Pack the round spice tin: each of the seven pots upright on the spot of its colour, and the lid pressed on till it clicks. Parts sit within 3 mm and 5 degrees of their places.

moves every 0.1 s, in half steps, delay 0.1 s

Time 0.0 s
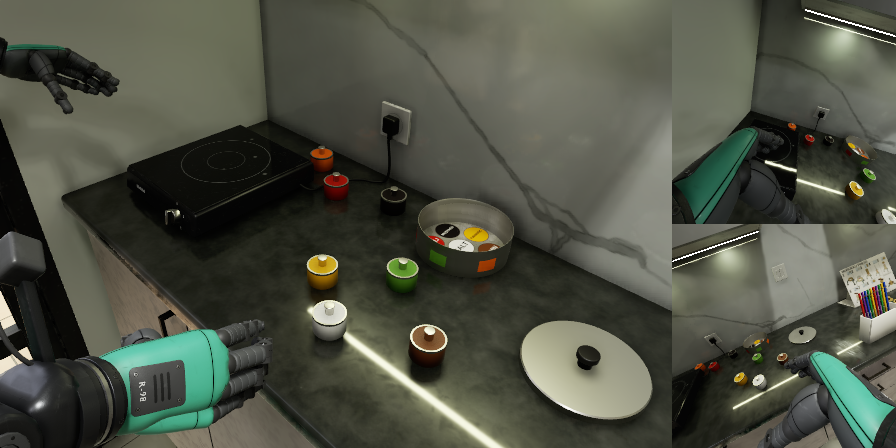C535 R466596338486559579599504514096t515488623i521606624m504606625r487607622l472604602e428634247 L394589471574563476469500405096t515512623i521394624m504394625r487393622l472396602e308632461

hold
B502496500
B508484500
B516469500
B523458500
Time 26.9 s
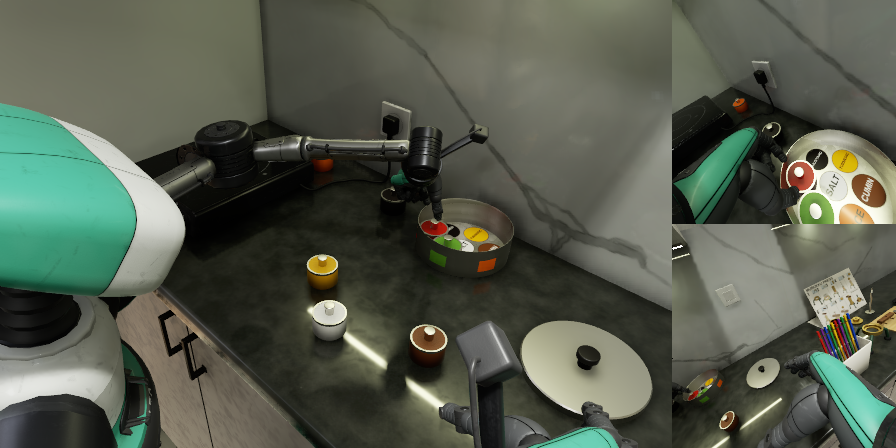C535 R538596317498559580600504499096t515488623i521606624m504606625r487607622l472604602e486634232 L546642467534594508525499403023t515480625i515427626m507456574r490460566l479461560e454607452

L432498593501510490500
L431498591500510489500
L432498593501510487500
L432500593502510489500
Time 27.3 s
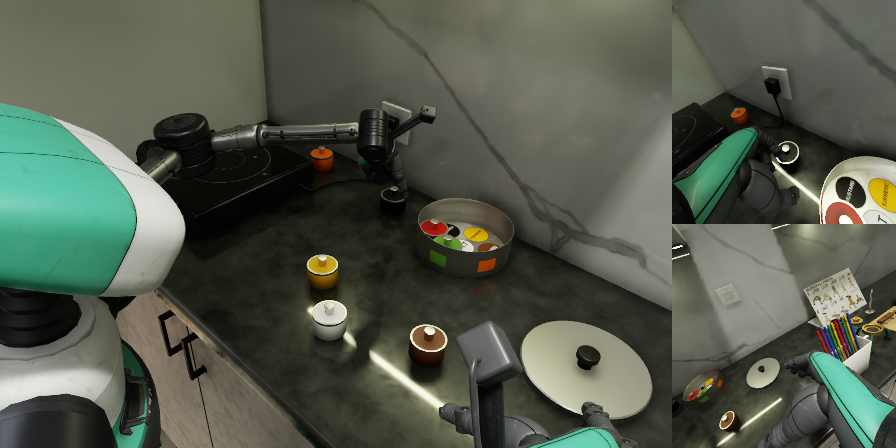C535 R538596317498559580600504499096t515488623i521606624m504606625r487607622l472604602e486634232 L532642485541591505518498402023t515480625i515427626m507456574r490460566l479461560e434608463

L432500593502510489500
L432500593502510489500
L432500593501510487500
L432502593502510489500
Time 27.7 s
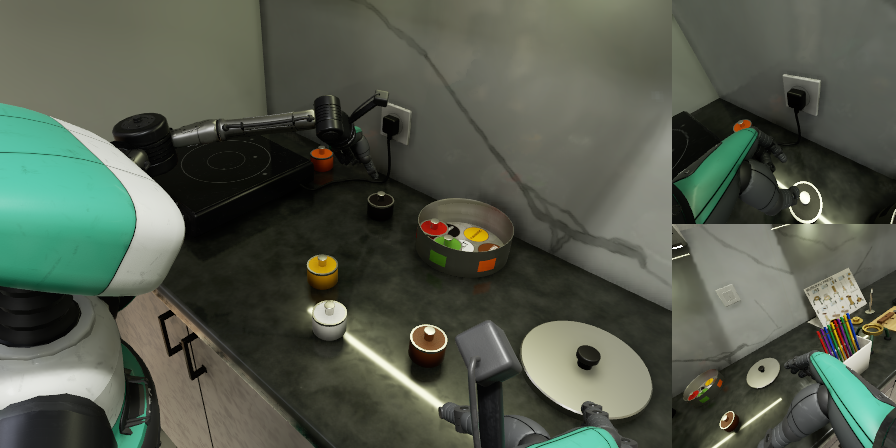C535 R538596317498559580600504499096t515488623i521606624m504606625r487607622l472604602e486634232 L518642507550587503510498400023t515480625i515427626m507456574r490460566l479461560e411610466

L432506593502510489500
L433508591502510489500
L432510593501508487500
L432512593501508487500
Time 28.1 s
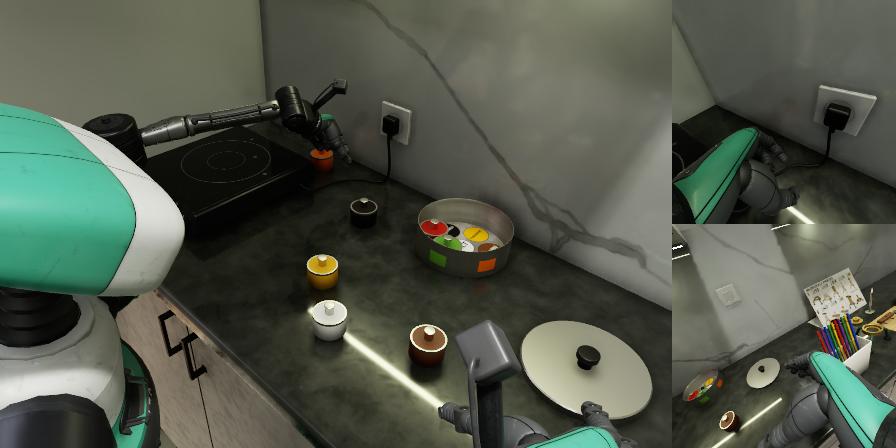C535 R538596317498559580600504499096t515488623i521606624m504606625r487607622l472604602e486634232 L505644525556583500502498400023t515480625i515427626m507456574r490460566l479461560e399610465

L432516593504510487500
L433518591502510489500
L439518582502508489500
L447516571503506491500
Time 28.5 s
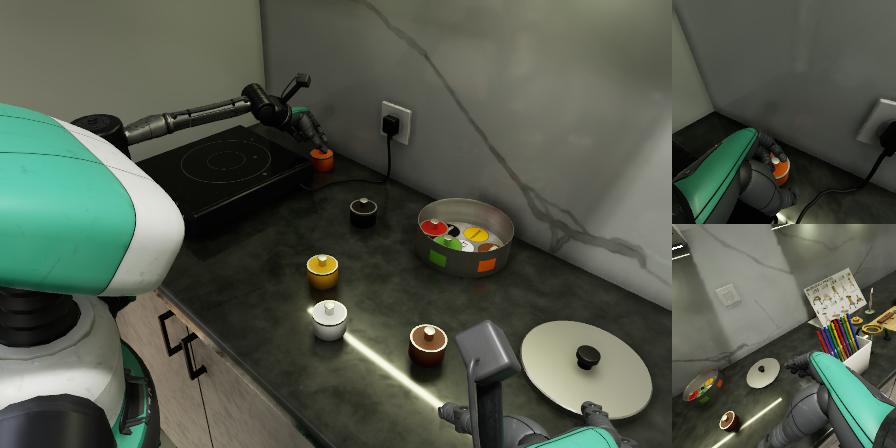C535 R538596317499559580600504499096t515488623i521606624m504606625r487607622l472604602e486634232 L492647543563578496496499400023t515480625i515427626m507456574r490460566l479461560e395610465

L463512551503506494500
L481506526
L495502509501500499500
hold
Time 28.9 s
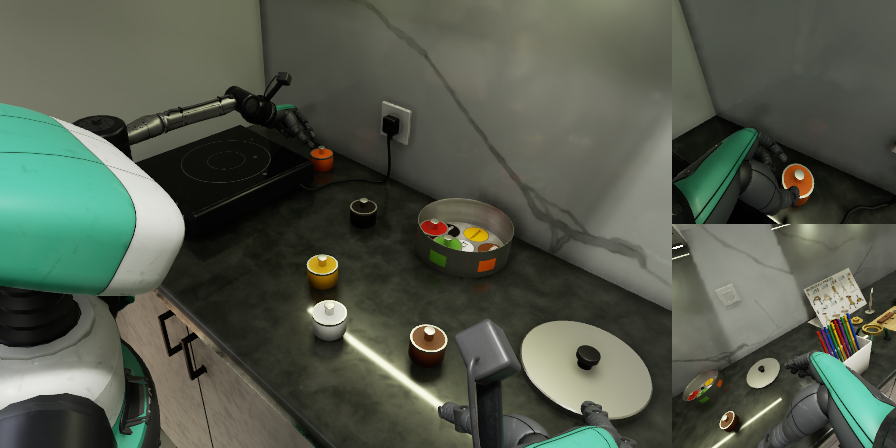C535 R538596317498559580600504499096t515488623i521606624m504606625r487607622l472604602e486634232 L487649550565576495493500400023t515480625i515427626m507456574r490460566l479461560e396610465

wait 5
L500498500
hold
L501496499
L501498499
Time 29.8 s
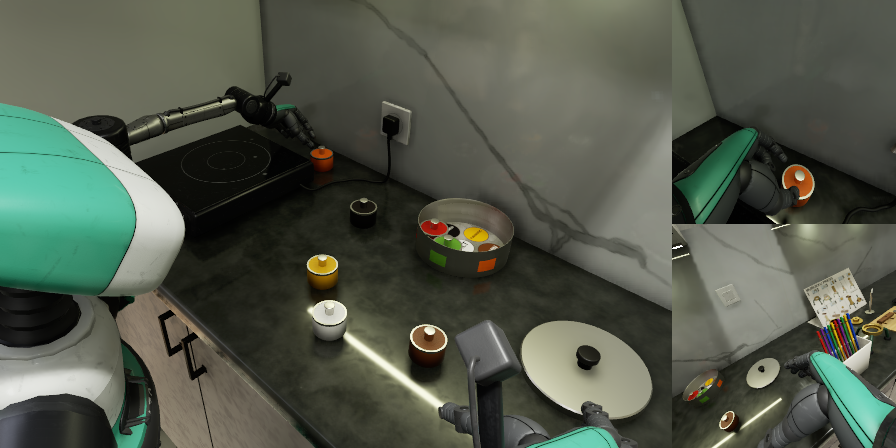C535 R538596317499559580600504499096t515488623i521606624m504606625r487607622l472604602e486634232 L487649551565576496493500400023t515480625i515427626m507456574r490460566l479461560e396610465

hold
hold
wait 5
L517516499t501493500i500506500
L532532498
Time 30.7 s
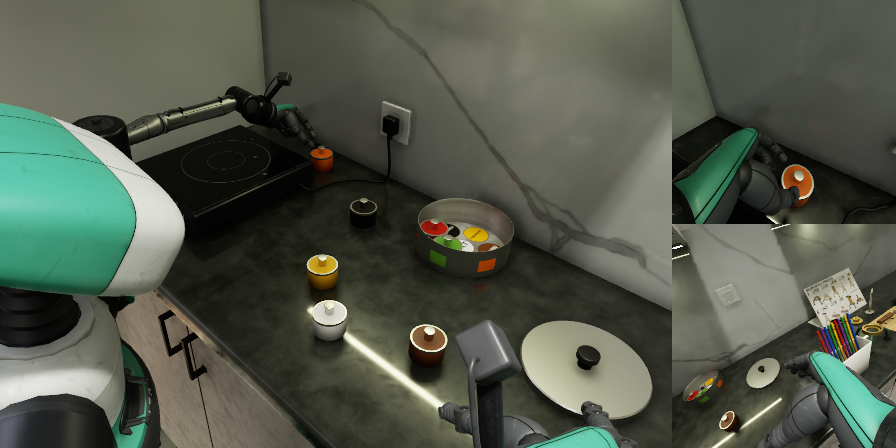C535 R538596317498559580600504499096t515488623i521606624m504606625r487607622l472604602e486634232 L488649550565576496493501400022t515479625i515427626m507456574r490460566l479461560e396610465

L532538498t500494500i500506500
L518528498t500495500i500506500
L506514500500500500500t499495500i500506500
Lt500495500i500506500
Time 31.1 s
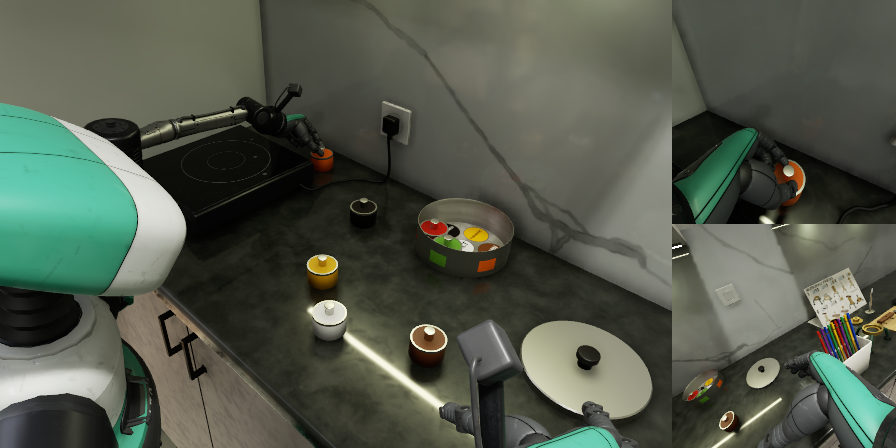C535 R538596317498559580600504499096t515488623i521606624m504606625r487607622l472604602e486634232 L493656550565576496493500400010t515471625i515436626m507456574r490460566l479461560e400612466

Lt499494500i500506500
Lt499494500i500502500
Lt499494499
Li501507498r500500499
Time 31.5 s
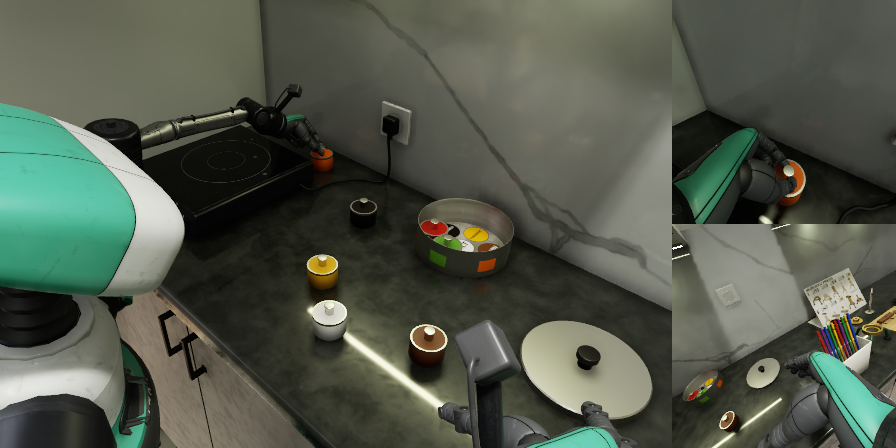C535 R538596316499559580600504499096t515488623i521606624m504606625r487607622l472604602e486634232 L493655550565576496493500400003t516466625i515438626m507456574r490460566l479461560e400612466

Lt500493497i502512496m500500497r500500497l500500498
Lt500496498i502509497l501500497
Li501507498m500500497r500500497
Lm500500497r500499497l500499498
L501496499m500500497
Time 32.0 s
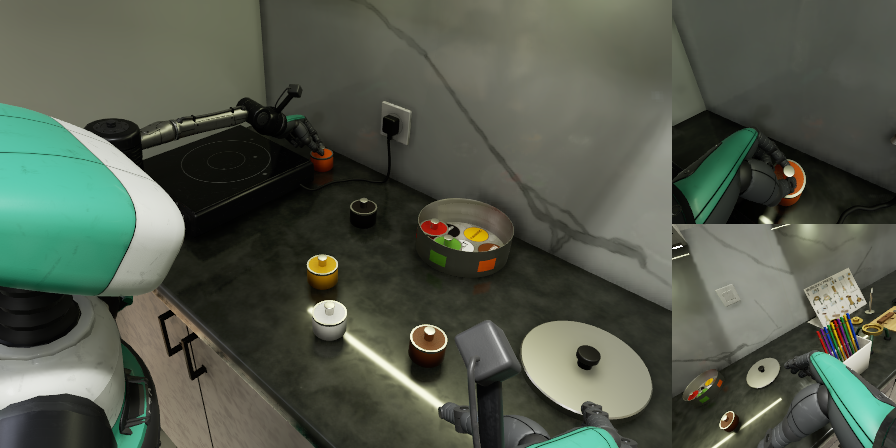C535 R538596317498559580600504499096t515488623i521606624m504606625r487607622l472604602e486634232 L493656550565576496493500400003t516467625i516441626m507456571r490460563l479461557e401612466

L500478500l500499499
L501454499499502499500
L500424494499504499500
L502406483500506500500
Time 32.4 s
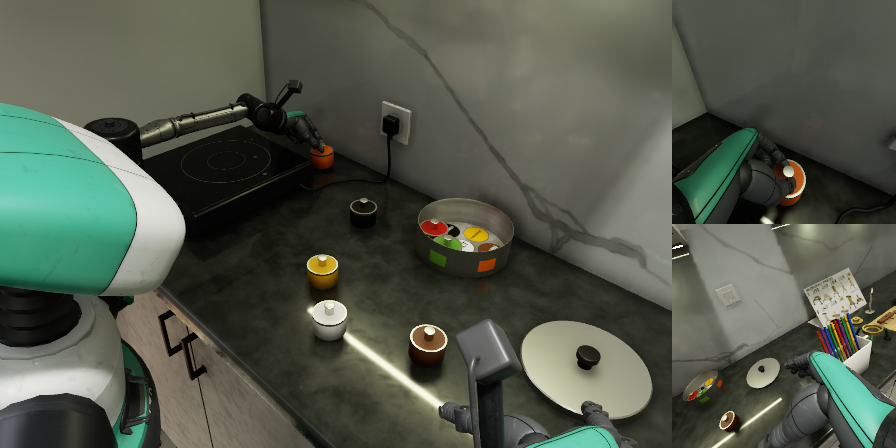C535 R538596317498559580600504499096t515488623i521606624m504606625r487607622l472604602e486634232 L493650550565576495492500400004t515467625i516441626m507456568r490459561l479460555e400611466

L507410457500512500500
L515430429500518500500t501494499l500500499
L520460406500520500500t501493498i501507498m500500499r500500499
L521484393500522500500t501492498m500500498r500499498l500500498
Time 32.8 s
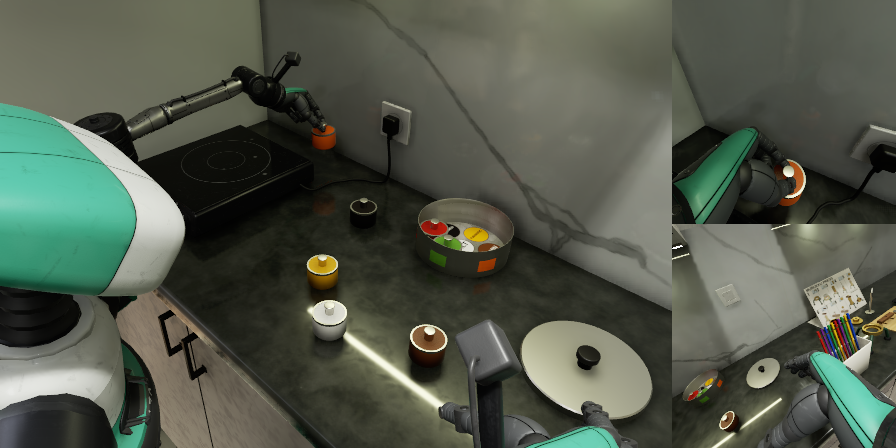C535 R538596317498559580600504499096t515488623i521606624m504606625r487607622l472604602e486634232 L495634540564576489484500401004t515467625i516441626m507456568r490459561l479460555e394609464

L522498389499522499500t501491498i501508498m500500498l500499498
L525500389499522499500m500500498r500499498
L532500390499522499500
L538500390500522500500m500500498
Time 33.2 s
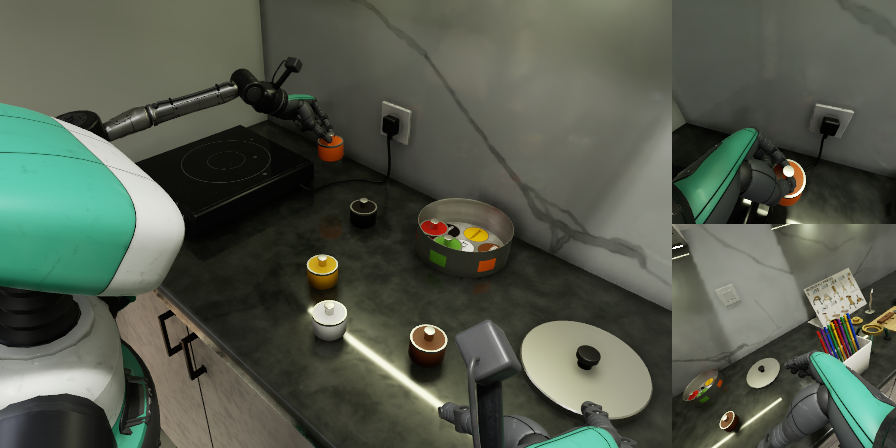C535 R538596317498559580600504499096t515488623i521606624m504606625r487607622l472604602e486634232 L499633517563576481470500405003t515466625i516441626m507456566r490458558l478459553e386607462

L543502393500522500500e499506501
L549502398499522501500
L556498402497522500500
L562500405497522500500
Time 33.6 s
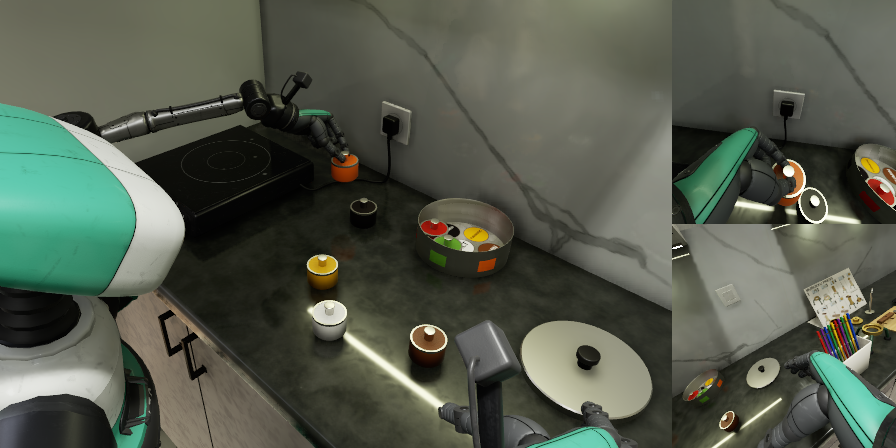C535 R538596317498559580600504499096t515488623i521606624m504606625r487607622l472604602e486634232 L508633496559576472456500410003t515466625i516441626m507456564r490458558l478459553e387608462

L569500409500522500500
L575500414500522500500
L584502422500522500500
L588504429500520500500t502492497r499500499l500500499
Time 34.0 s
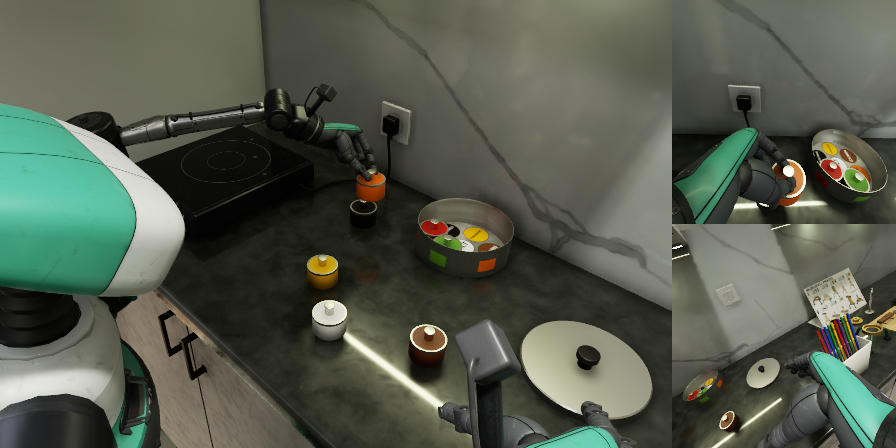C535 R538596317499559580600504499096t515488623i521606624m504606625r487607622l472604602e486634232 L522633477554576463443500418003t515466625i516441626m507456564r490458558l478459553e399610465

L594504435500520500500
L597504440499520499500e596506503
L600506446500520497500
L602506450501520499500
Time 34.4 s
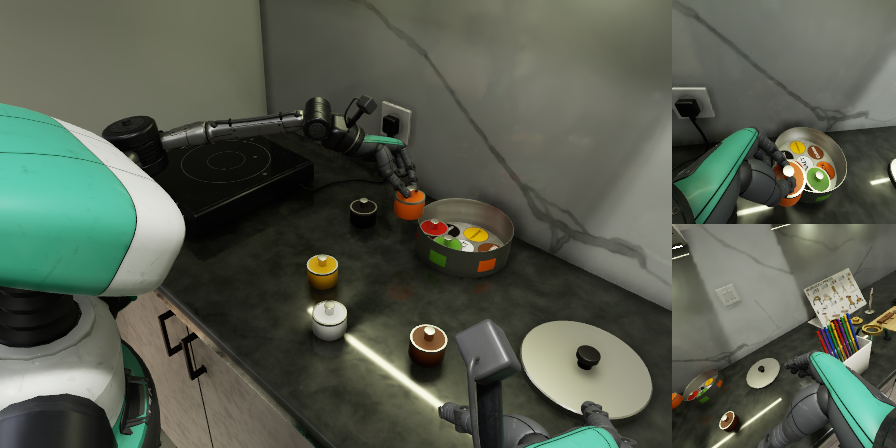C535 R538596317499559580600504499096t515488623i521606624m504606625r487607622l472604602e486634232 L541634464548575455432499427003t516466624i516441626m507456564r490458557l478459552e418611466

L603508452500520500500
L602508456501520499500
L591506465501516499500
L571506474501512499500
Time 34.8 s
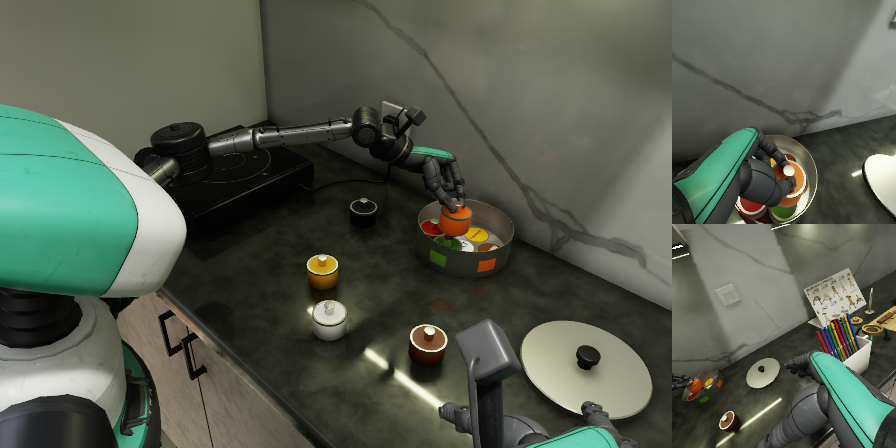C535 R538596317499559580600504499096t515488623i521606624m504606625r487607622l472604602e486634232 L561636454541576449422500438003t516466624i516441626m507456564r489458557l478459552e439613461

L543502486
L518500495500502500500
hold
L500498500
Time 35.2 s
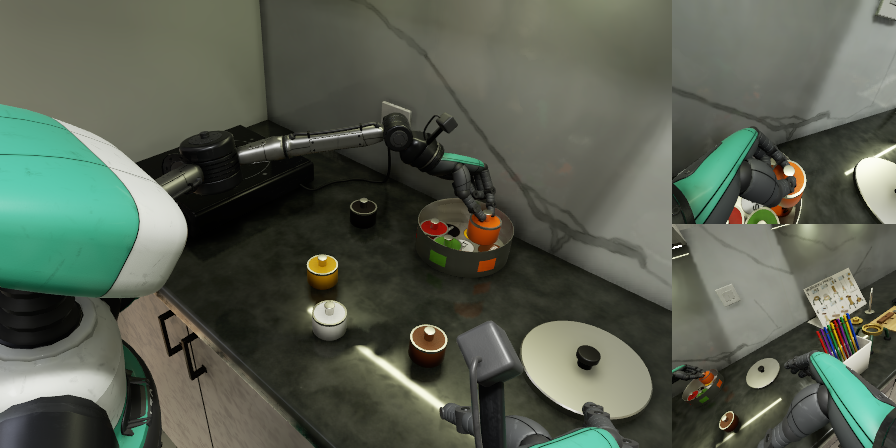C535 R538596317499559580600504499096t515488623i521606624m504606625r487607622l472604602e486634232 L569637450538576447419500442003t516466624i516441626m507456564r489458557l478459552e446614458

L500498503500500497500
hold
L499500501
hold
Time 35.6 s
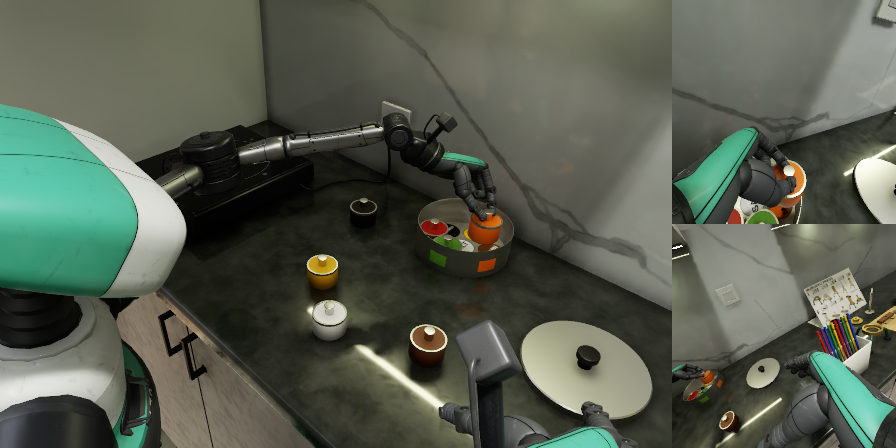C535 R538596317498559580600504499096t515488623i521606624m504606625r487607622l472604602e486634232 L569637451539575447419500442003t516466624i516441626m507456564r489458557l478459552e445614458

hold
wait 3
L497500500
hold
hold
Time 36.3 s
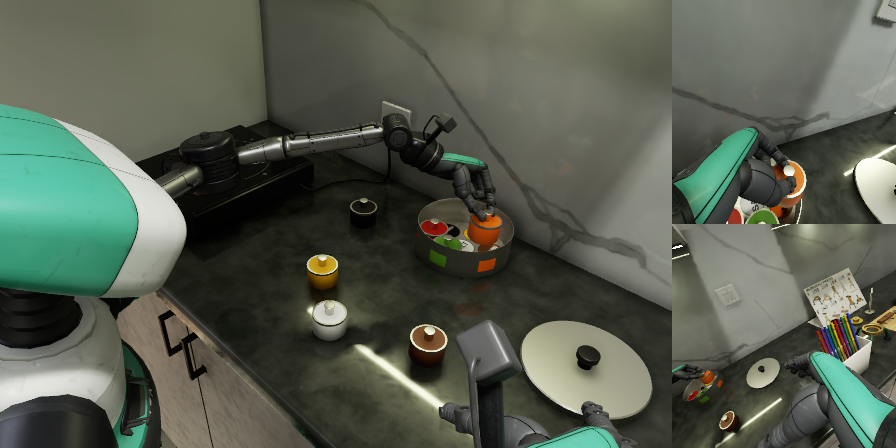C535 R538596317498559580600504499096t515488623i521606624m504606625r487607622l472604602e486634232 L569637451539575447419500442003t516466624i516441626m507456564r489458557l478459552e445614458

hold
L499520501501500499500
L497540503504500496500
L497562503
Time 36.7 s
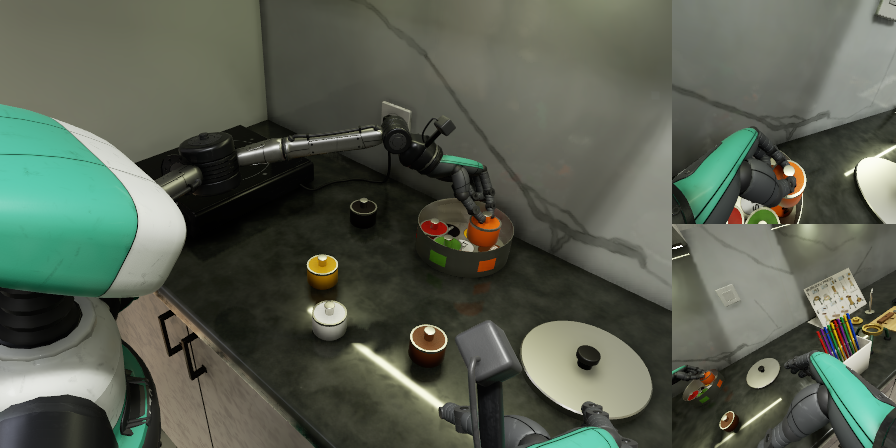C535 R538596316498559580600504499096t515488623i521606624m504606625r487607622l472604602e486634232 L569641451540575448419502442003t516466624i516441626m507456564r489458557l478459552e444616458

L499564501e494518500
L499560501e499514499
L500546500
L499528499
